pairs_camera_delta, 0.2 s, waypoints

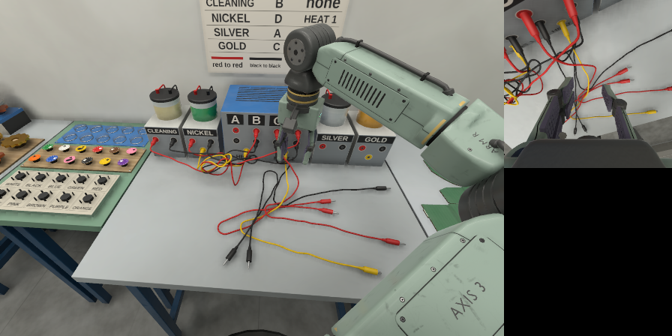R 105 -35 582, 2 72 69, 90 29 -32, 48. Base. Camera 1301, 0 -75 -66

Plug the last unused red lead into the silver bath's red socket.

position x=+18 y=+39 z=-11 rotation rx=+0.1 ry=+26.6 rz=+25.3 grip=-1 | base forward=+0 left=+0 turn_left=+0.0
